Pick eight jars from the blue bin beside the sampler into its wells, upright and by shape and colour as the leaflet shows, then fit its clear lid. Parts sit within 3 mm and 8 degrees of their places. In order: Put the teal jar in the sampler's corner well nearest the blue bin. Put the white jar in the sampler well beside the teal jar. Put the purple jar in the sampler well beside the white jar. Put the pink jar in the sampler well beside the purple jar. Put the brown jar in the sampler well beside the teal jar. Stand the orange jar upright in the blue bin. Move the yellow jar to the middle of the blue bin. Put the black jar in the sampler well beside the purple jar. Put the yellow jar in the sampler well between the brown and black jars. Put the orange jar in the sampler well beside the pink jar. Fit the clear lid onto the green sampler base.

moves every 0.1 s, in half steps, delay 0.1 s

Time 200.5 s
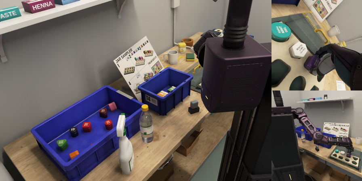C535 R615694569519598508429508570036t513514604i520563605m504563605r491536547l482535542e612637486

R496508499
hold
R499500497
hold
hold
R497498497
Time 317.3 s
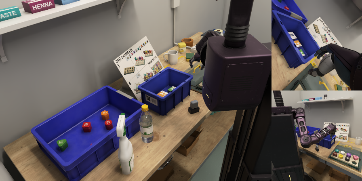C535 R570660532485598513409481536045t513510605i520567605m505568606r491534554l482532548e625638462

R368500459499480508500e455540540
R368500459498480506500e455534550
R369500462498482506500l500501501e452526560
R368500459499484504500e440528564
R370498460499484502500e436516576
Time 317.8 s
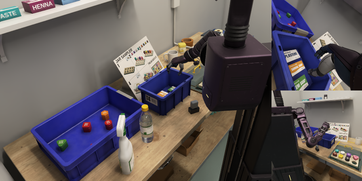C535 R535660522476597509405475519045t513510605i520567605m505568606r491534555l482532550e614646474

R370498460498486499500e429508584
R368500459497486497500e412506584
R368500459497486495500e402494589
R367500461498486493500e393484586
R368500459498488493500e384470585
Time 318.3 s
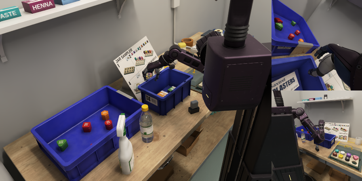C535 R501660511478597504403478507045t513510605i520567605m505568606r491534555l482533550e593649495

R368500459499490491500
R368500459499490489500e361470548
R368502459498490489500e359468528
R369512462498492489500
R373526463499494489500
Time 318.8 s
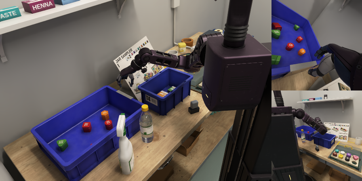C535 R466661500488599501401488497045t513510605i520567605m505568606r491534555l482533550e557641511

R382544462499494489500
R390566463499492491500
R415592471501494492500
R441610480502496494500
R470600488501496496500
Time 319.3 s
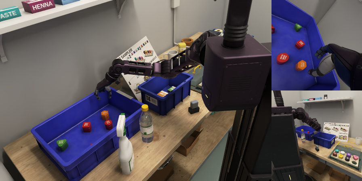C535 R437676492498600499400498491045t513510605i520567605m505568606r491534555l482533550e527642497

R492578493
R501540496
R503514497
hold
hold
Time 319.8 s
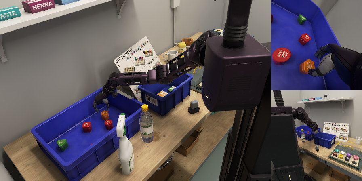C535 R433692490500600500401500489045t513510605i520567605m505568606r491534555l482533550e522644490

hold
hold
R503498497
R505498497
hold
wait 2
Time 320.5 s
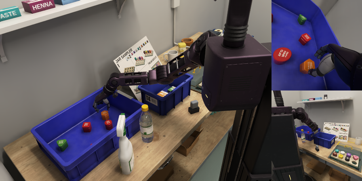C535 R433692490500600500401500489045t513510605i520567605m505568606r491534555l482533550e522644491

Rt499494500i500507500m500507500
hold
Ri500505500
hold
R503502497500496500500
R508508496500486500500
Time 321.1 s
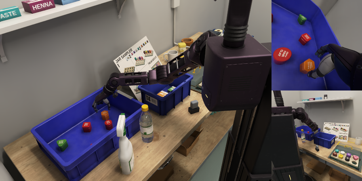C535 R433692490500600500401500489057t512505605i520574605m506574605r491534555l482533550e522644491

R511514498500482500500
R510520497500486500500
R506524496
R503522497500498500500
R503516499
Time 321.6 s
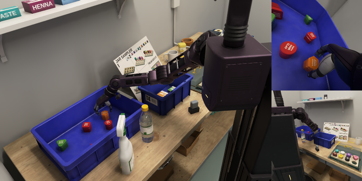C535 R435698490500600500402500479057t512504605i520574605m506574605r491534555l482533550e522644490

R501510498
R501504496
hold
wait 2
Rt500503500i500495500m500495500
hold
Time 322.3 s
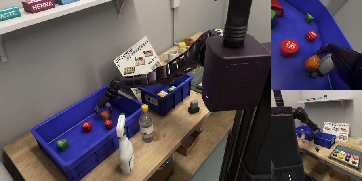C535 R435700490500600500402500479057t512504605i520574605m506574605r491534555l482533550e522644489

Rt500504500i500495500m500495500
Rt500503500i500495500m500495500
Rt500503500i500495500m500495500
Rt500503500i500495500m500495500
Rt500504500i500495500m500494500
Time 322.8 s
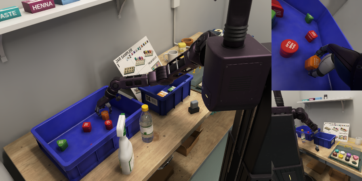C535 R435700490500600500402500479045t512509605i520566605m505566606r491534555l482533550e522644490

Rt500504500i500495500m500494500
Rt501500500i500495500m500494500
Rt501504499i500498499m500498499
Rt501512498i499496499m500496498r500500498l501500498
Rt501520497i499494499m500494498
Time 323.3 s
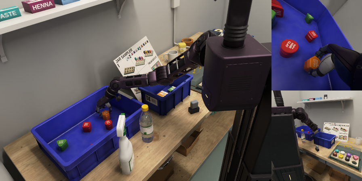C535 R435700490500600500402500479039t513509605i520561605m506560606r491534555l482533550e522644489

R503482499t500519497i499492499m499492498r500500498l501500498
R503452499t501519497i499490498m499490497r500500498l500500498
R506416502499502502500i499489498r500500498
R513386504498506506500r500500498l500500498
R529372514498508506500r500500498
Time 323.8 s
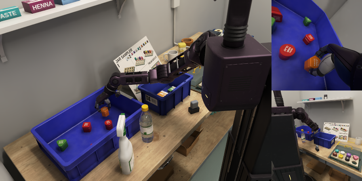C535 R435690490500600500402500479036t512512604i520561605m505561605r491534552l482533547e524643493

R549372525499510508500
R570390536499512508500t501520496r500500498l500501498
R591410548497512509500e591468573
R607436557497514509500e617452580
R615460560499516510500r500501498l500501498e632450566
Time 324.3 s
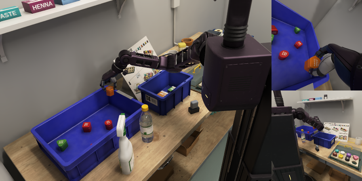C535 R449661498492600499401492489036t512512604i520561606m505561605r492534549l482534544e540637509

R619476559499516510500e635480531
R621490560499516508500e632512496
R622498563499520508500
R622502565502522507500
R624504563503524505500r500501499
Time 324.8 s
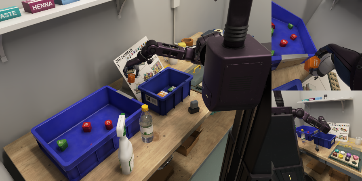C535 R480655515481598500402481505036t512512604i520561606m505561605r492535547l482535543e575635515

R627504560503524505500
R628504558503526505500
R627504556501528503500
R627506554500530500500
R629506550501530498500
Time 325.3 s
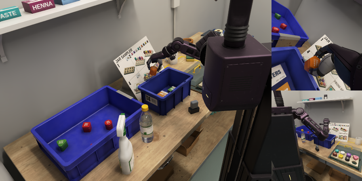C535 R513656532476597506407476527036t512512604i520561606m505561605r492536547l482535543e603639499

R629506548501532498500
R629506548501534498500e547496436
R630506546499536496500e531506439
R631506542497538495500e514516446
R628506539496538494500e515506456
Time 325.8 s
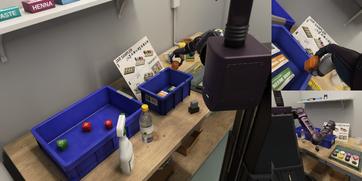C535 R548657546480597512418477553036t512512604i520561606m505561605r492536547l482535543e618638481

R629508537496538494500e522490467
R629506535494540492500e525482475
R633506532492542491500e520484484
R631506530492544493500e505500491
R631506530492546493500e501500498
